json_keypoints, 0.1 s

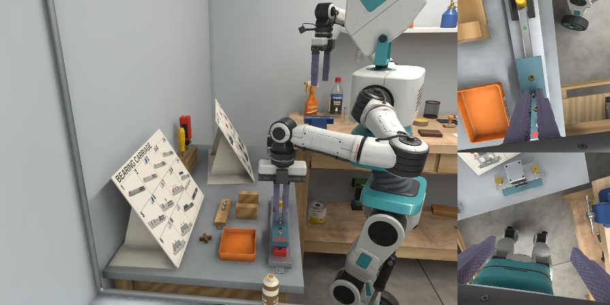R 302 -37 387, 0 0 -100, 0 -100 0, 128. L 205 545 85, 0 0 -100, -91 -41 0, 10. Base. Camera -161 1408 623, 50 -80 -34, -85 -52 -2
{"right": {"points": [302.1, -37.6, 506.9, 302.1, 36.5, 387.0, 302.2, -111.5, 386.8]}, "left": {"points": [205.1, 544.4, 204.7, 191.4, 538.7, 84.7, 218.3, 550.8, 84.7]}, "base": [0.0, 0.0, 0.000]}

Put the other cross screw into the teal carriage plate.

{"right": {"points": [302.1, -37.6, 506.8, 302.1, 36.5, 386.9, 302.2, -111.5, 386.7]}, "left": {"points": [204.9, 544.3, 198.9, 195.5, 540.5, 78.9, 213.9, 548.9, 78.9]}}
